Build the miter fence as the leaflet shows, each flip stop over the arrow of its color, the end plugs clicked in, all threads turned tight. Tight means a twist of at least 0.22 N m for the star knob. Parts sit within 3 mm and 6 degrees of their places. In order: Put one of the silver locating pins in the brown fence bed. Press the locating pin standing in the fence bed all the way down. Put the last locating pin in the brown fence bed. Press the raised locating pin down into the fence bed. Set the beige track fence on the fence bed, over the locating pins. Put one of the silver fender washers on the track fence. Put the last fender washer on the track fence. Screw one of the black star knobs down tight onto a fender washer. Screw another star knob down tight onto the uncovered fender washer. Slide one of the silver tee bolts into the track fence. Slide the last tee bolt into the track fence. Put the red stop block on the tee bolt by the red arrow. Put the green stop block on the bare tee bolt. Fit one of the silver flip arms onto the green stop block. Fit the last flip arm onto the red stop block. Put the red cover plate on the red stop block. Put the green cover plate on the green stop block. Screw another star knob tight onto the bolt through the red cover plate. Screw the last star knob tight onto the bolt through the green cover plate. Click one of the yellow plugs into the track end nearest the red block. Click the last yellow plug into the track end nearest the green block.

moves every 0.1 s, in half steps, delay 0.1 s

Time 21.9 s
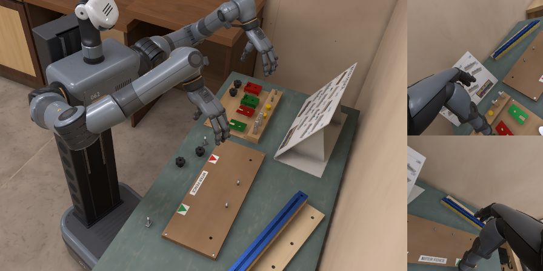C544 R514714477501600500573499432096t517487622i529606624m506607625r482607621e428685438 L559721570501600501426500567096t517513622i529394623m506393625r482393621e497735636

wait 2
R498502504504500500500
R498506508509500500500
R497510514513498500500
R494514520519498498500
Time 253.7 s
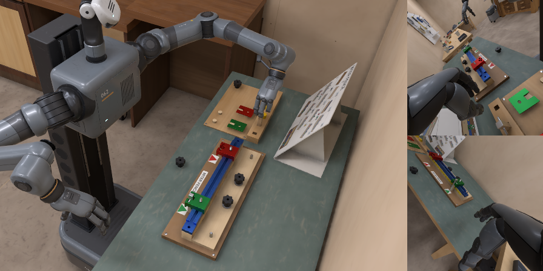C544 R429747412500600499600500491096t517487622i529606623m506607625r482607621e333734453 L570759555501600499541500591027t516475624i525432625m506432625r487460567e513715627

L509540534
L505528512
hold
hold
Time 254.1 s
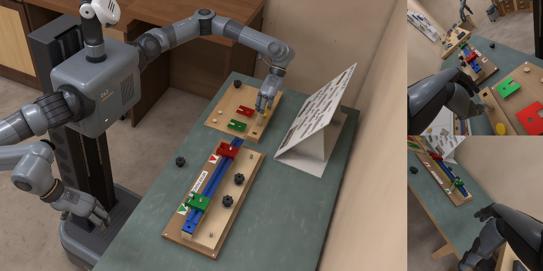C544 R429747412500600499600500491096t517487622i529606623m506607625r482607621e333734453 L572765565501600500541500591027t516475624i525432625m506432625r487460567e511714629

hold
hold
L500502500
L500504500
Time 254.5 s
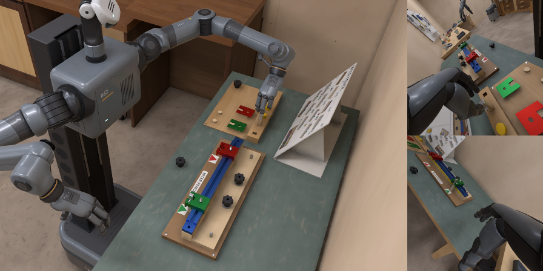C544 R429747412500600499600500491096t517487622i529606623m506607625r482607621e333734453 L572765565501600500541500591027t516475624i525432625m506432625r487460567e511714629

L500516500
L498528499
L497534501
L500532500
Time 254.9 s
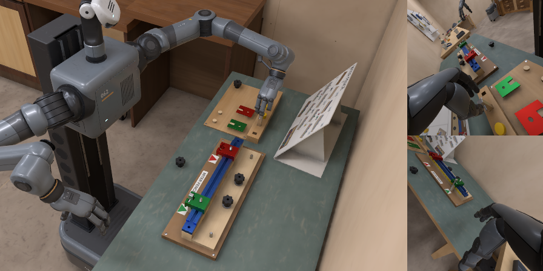C544 R429747412500600499600500491096t517487622i529606623m506607625r482607621e333734453 L572768564501600500541499591027t516475624i525432625m506432625r487460567e511716629

L500520500
hold
L500500500
hold
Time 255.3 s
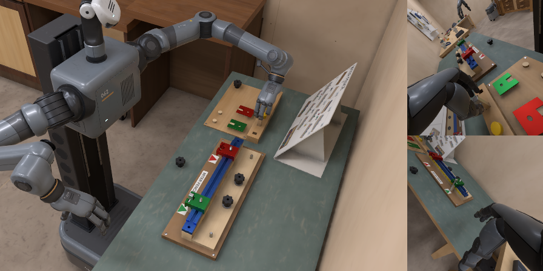C544 R429747412500600499600500491096t517487622i529606623m506607625r482607621e333734453 L572773565501600500541499591027t516475624i525432625m506432625r487460567e511717629

Lt500497500i500503500m500503500
Lt500495500i500505500m500505500
Lm500505500
Lt500495500i500505500m500505500
Lt500496500i500505500m500505500
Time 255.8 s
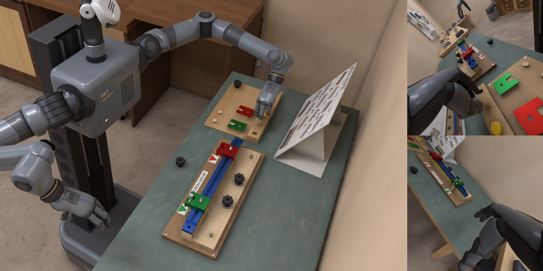C544 R429747412500600499600500491096t517487622i529606623m506607625r482607621e333734453 L572773565501600500541499591019t516471624i525436625m506436625r487460567e511717629

Lt500496500i500505500m500505500
Lt500496500i500505500m500505500
Lt500496500i499505500m500505500
Lt500499500i500502500m500501500
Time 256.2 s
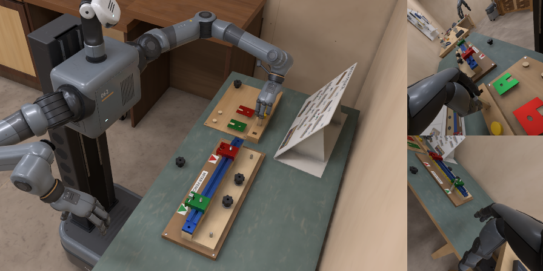C544 R429747412500600499600500491096t517487622i529606623m506607625r482607621e333734453 L572773565501600500541499591010t517467624i525441625m506441625r487460567e511717629

Lt501493498i500503499m500503498r500500499
Lt502487496i500505498m500505497r500500497
Lt502483494i499507497m500507496
L500496500r500500497
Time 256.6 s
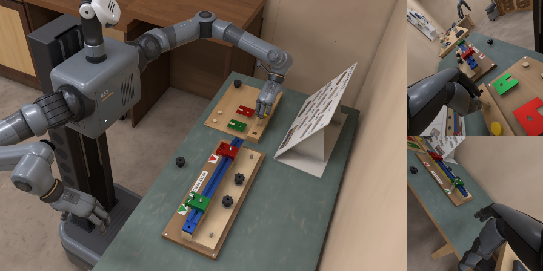C544 R429747412500600499600500491096t517487622i529606623m506607625r482607621e333734453 L572773565501600500541499591007t517466624i524442625m506442625r487460566e511717629

L500474500i499509497m500508497r500500497
L500446500501502498500r500500497
L498420495r500500497
L498404483500500500500
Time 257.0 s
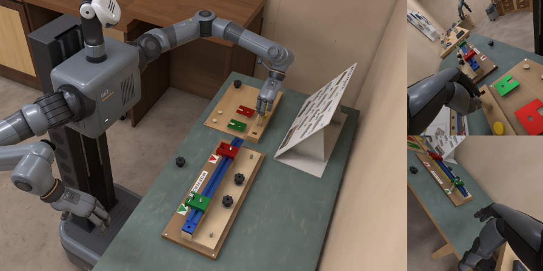C544 R429747412500600499600500491096t517487622i529606623m506607625r482607621e333734453 L572767565501600500541499591006t517465623i524443625m506443625r487460562e511715629

L495406461r500500497
L491418439e518482473
L483436419e525488465
L476452407500498500500t501485495r500499499
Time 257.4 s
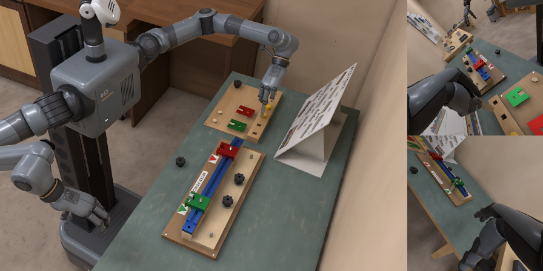C544 R429747412500600499600500491096t517487622i529606623m506607625r482607621e333734453 L571748557501600500541500591006t517465623i524443625m506443625r487460559e513711626

L466466404
L457476405500498500500
L442486412r500499499
L430494421t501487496i499508497m500507497
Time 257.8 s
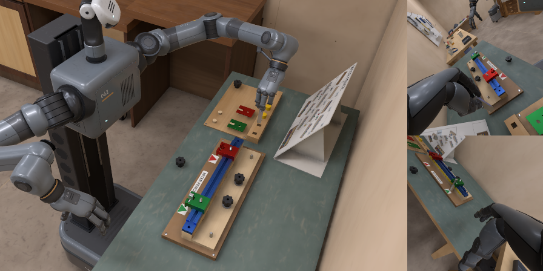C544 R429747412500600499600500491096t517487622i529606623m506607625r482607621e333734453 L564740536501600500540500592006t517465623i524443625m506443625r487459558e518712618

L420498432498498499500t501489496i499507497m500506497r500499499
L412500443t500490497i500506498r500498499e499494502
L407506454497498501500t501489496e496492507
L407512461t501487496i499507498r500499500e495496509
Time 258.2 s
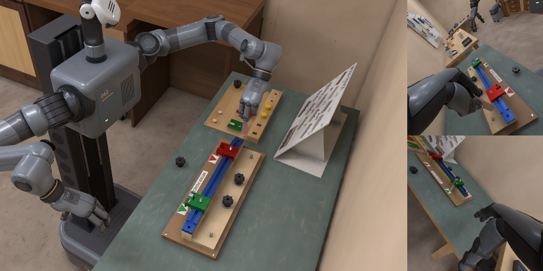C544 R429747412500600499600500491096t517487622i529606623m506607625r482607621e333734453 L548739520501600500539500592006t517465623i524443625m506443625r487458557e520712616

L428528474t501485495i499508497m500507497e495504509
L454540485i499509497e496510507
L481536493t501485495e497508505
L496524498t501489497i500506498m500505498
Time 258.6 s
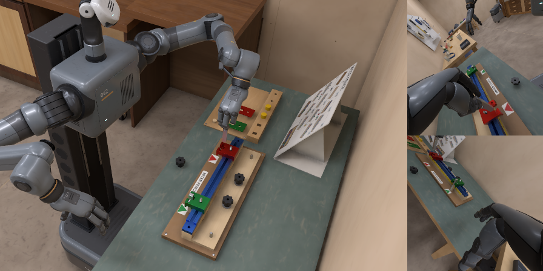C544 R429748412500600499600500491096t517487622i529606623m506607625r482607621e333733453 L532745513501600499539500592006t517465623i524443625m506443625r486457556e519712617

L502510501
hold
L500500500
hold
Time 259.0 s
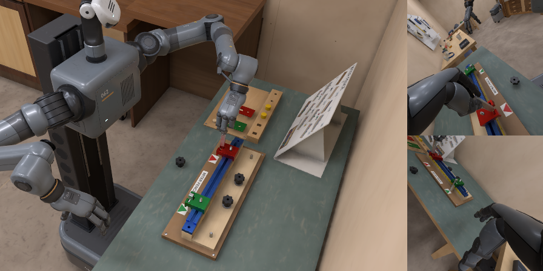C544 R429747412500600499600500491096t517487622i529606623m506607625r482607621e333734453 L531748513500600499538501592006t517465623i524443625m506443625r486457556e519713618

hold
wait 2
L499500502500504500500
L499500502497510501500
L499500502497512501500
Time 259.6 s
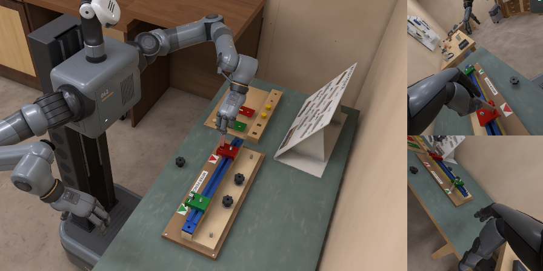C544 R429747412500600499600500491096t517487622i529606623m506607625r482607621e333734453 L531748513500600499541501591006t517465623i524443625m506443625r486457556e519713618

L501500503497516501500
L501500503495518502500
L500500500495516502500
L500500500497512501500
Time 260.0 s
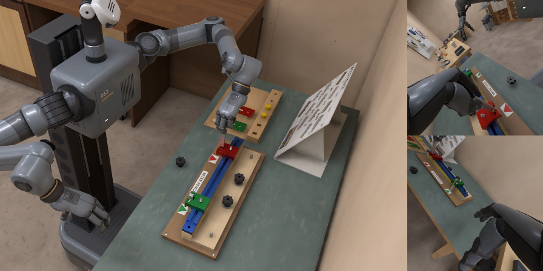C544 R429747412500600499600500491096t517487622i529606623m506607625r482607621e333734453 L531748513499600495551504586006t517465623i524443625m506443625r486457556e519715617

L500500500500508500500
L499500502500504500500
L500498500500502500500
hold
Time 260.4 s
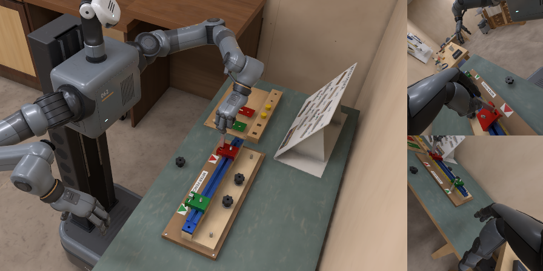C544 R429747412500600499600500491096t517487622i529606623m506607625r482607621e333734453 L531748514499600495555505583006t517465623i524443625m506443625r486457556e520716616

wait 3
L499500502
L499500502500502500500
L498500499
L498500499501502498500
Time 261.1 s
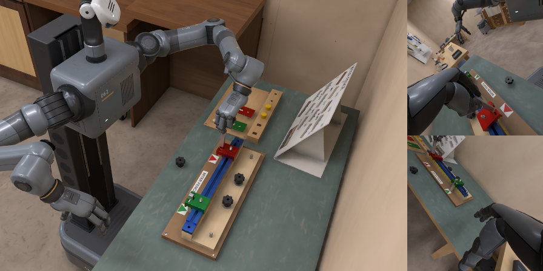C544 R429747412500600499600500491096t517487622i529606623m506607625r482607621e333734453 L531748514499600495556505583006t517465623i524443625m506443625r486457556e520716615

L500502500501502498500
L500506500
L500508500500502500500
L500508500
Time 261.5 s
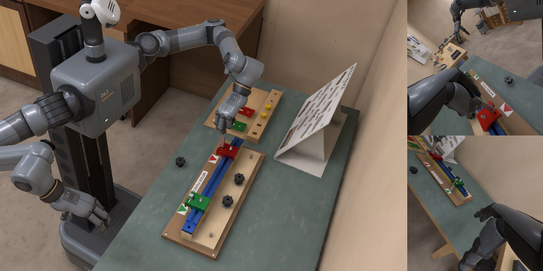C544 R429747412500600499600500491096t517487622i529606623m506607625r482607621e333734453 L531749513499600495557504582006t517465623i524443625m506443625r486457556e520716615

hold
hold
hold
L500516500
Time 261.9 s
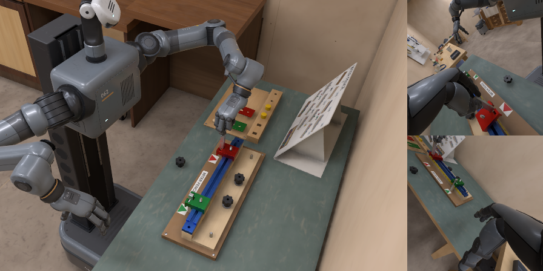C544 R429747412500600499600500491096t517487622i529606623m506607625r482607621e333734453 L531750513499600495558504581006t517465623i524443625m506443625r486457556e520717615

L500534500
L500544500
L498546499
L498546499500498500500
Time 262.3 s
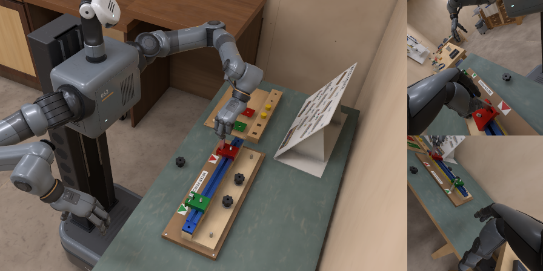C544 R429747412500600499600500491096t517487622i529606623m506607625r482607621e333734453 L531756513499600496558504581006t516465623i524443625m506443625r486457556e520719615

L498542499
L500532500e499502502
L500522500e499500502
L500516500
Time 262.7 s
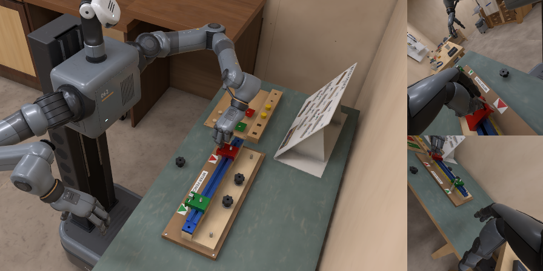C544 R429747412500600499600500491096t517487622i529606623m506607625r482607621e333734453 L531765513499600496557504582006t516465623i524443625m506443625r486457556e520722616

L498514499
L500506500
hold
hold
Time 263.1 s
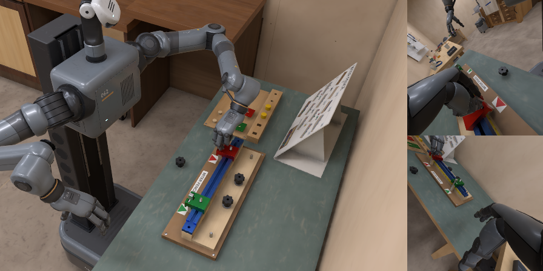C544 R429747412500600499600500491096t517487622i529606623m506607625r482607621e333734453 L531768513499600496557504582006t516465623i524443625m506443625r486457556e520722616

Lt500495499i500503499m500503499
Lt500501500i500501500m500501500
Li500499500m500499500
Lt500501500i500498500m500498500
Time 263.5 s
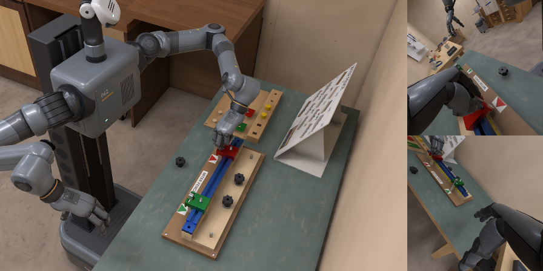C544 R429747412500600499600500491096t517487622i529606623m506607625r482607621e333734453 L531768513499600496557504582007t516466624i524443625m506443625r486457556e520722616

Lt500501500i500497500m500497500
Lt500502500i500497500m500497500
Lt500506500i501493500m500493500r500502504
Lt500505500r500503506
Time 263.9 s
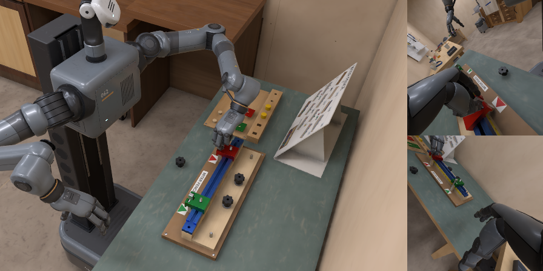C544 R429747412500600499600500491096t517487622i529606623m506607625r482607621e333734453 L531768513499600496557504582012t516468624i525440625m506440625r486457556e520722616

Lr500503507
Lr500501506
Lt501500500r500500504
hold
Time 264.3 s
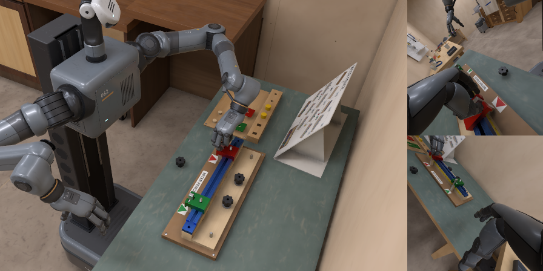C544 R429747412500600499600500491096t517487622i529606623m506607625r482607621e333734453 L531768513499600496557504582022t516473624i525434625m506434625r487460564e520722616

Lr500500502
Lr500500501
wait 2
L499476502t500505500i500495500m500496500
L505452507t500510500i501490500m500490500
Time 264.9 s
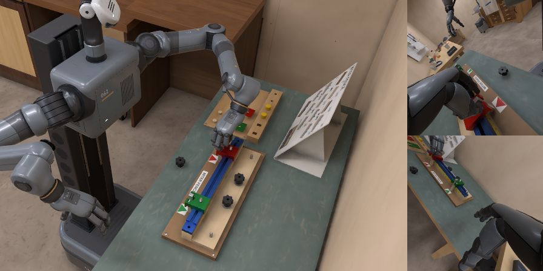C544 R429747412500600499600500491096t517487622i529606623m506607625r482607621e333734453 L531768513499600496557504582022t517473624i525434625m506434625r487460567e520722616

L531452527500498500500t500515500i501485500m500485500
L558468553502496501500t500516500i501485500m500484500
L572484569502496501500
L576496575503496499500m500495499e485480524
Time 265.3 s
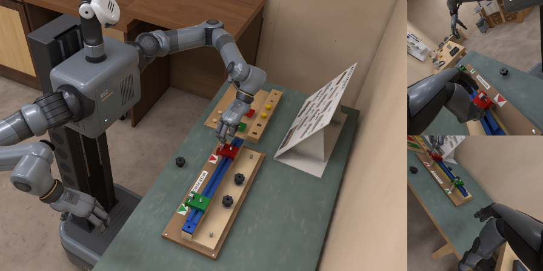C544 R429748412500600499600500491096t517487622i529606623m506607625r482607621e333734453 L537759519499600496556504583050t517486624i527420625m506420625r487460567e518719619

L570500579503494499500
L563498582503494499500
L555500589503494499500
L548502595503494499500
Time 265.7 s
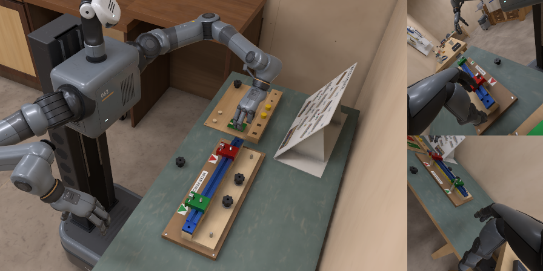C544 R429747412500600499600500491096t517487622i529606623m506607625r482607621e333734453 L553758537500600497552502585061t517492624i527415625m506415624r487460567e514715625

L536506600503494499500
L526508601503494499500
L515516602
L508526601502496501500
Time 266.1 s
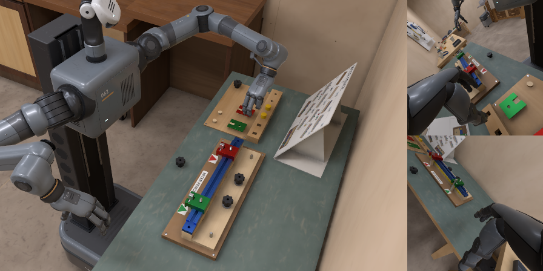C544 R429747412500600499600500491096t517487622i529606623m506607625r482607621e333734453 L561759559501600499549500587062t517493624i527415625m506415624r487460567e507711632

L501540598502494501500
L498552591503494499500
L495570574
L496580552500498500500
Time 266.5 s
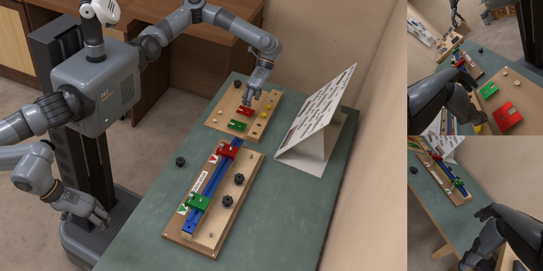C544 R429747412500600499600500491096t517487622i529606623m506607625r482607621e333734453 L562767580502600500546499589062t517493624i527415625m506415624r487460567e499705639

L499576529
L501560512500498500500e508514497
L498532504
L498508499
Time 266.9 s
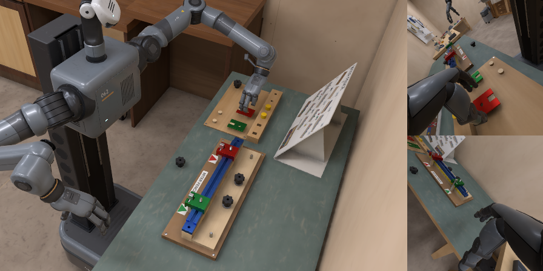C544 R429747412500600499600500491096t517487622i529606623m506607625r482607621e333734453 L562783588502600500544499590062t517493624i527415625m506415624r487460567e499707639

hold
hold
hold
L500514500502498501500
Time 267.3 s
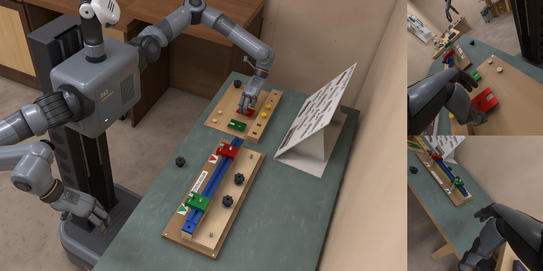C544 R429747412500600499600500491096t517487622i529606623m506607625r482607621e333734453 L561784588502600500544499590062t517493624i527415625m506415624r487460567e499707639

L498528499502496501500
L499532497500496500500
L499528497500496500500
L498518499
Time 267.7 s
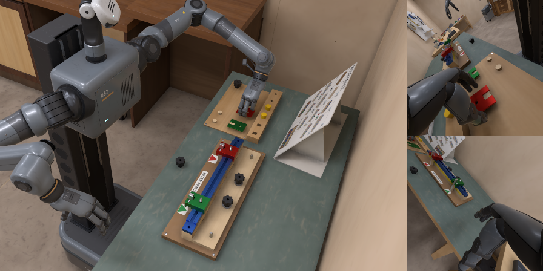C544 R429747412500600499600500491096t517487622i529606623m506607625r482607621e333734453 L561789588502600501542498591062t517493624i527415625m506415624r487460567e500709639

hold
hold
hold
Lt500495500i500504500m500505500
hold
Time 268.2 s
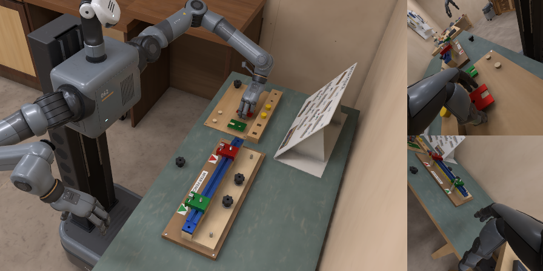C544 R429747412500600499600500491096t517487622i529606623m506607625r482607621e333734453 L561791588502600501541498591062t517493624i527415625m506415624r487460567e500710639

Lm500505500
Lt500496500i500505500m500505500
Lm500505500
Lt500496500i500505500m500505500
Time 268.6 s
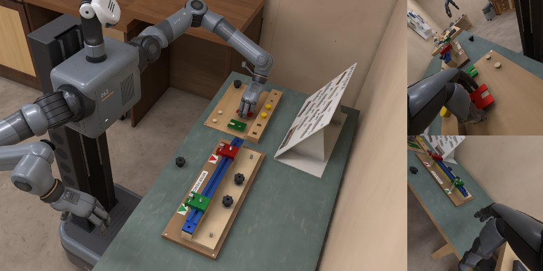C544 R429747412500600499600500491096t517487622i529606623m506607625r482607621e333734453 L561791588502600501541498591052t517488624i527419625m506420624r487460567e500710639

Lt500501500i499506500m500499500
Li499506500m500499500
Lt500496499i500502499m500502499
Lt501488499i500503499m500506499r500500497
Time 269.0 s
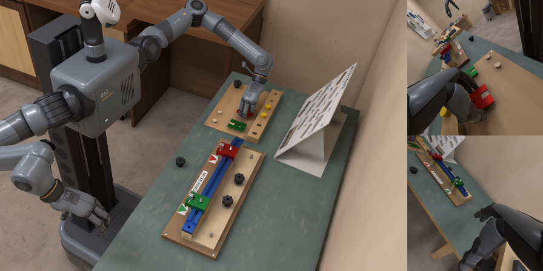C544 R429747412500600499600500491096t517487622i529606623m506607625r482607621e333734453 L561791588502600501541498591049t517488624i526425625m506422625r487460567e500710639

Lt501483498i500504499m500507499
Lt501486498i500506499r500500497
L500486500t501486498i499508499m500507499r500500497
L500462500r500500497
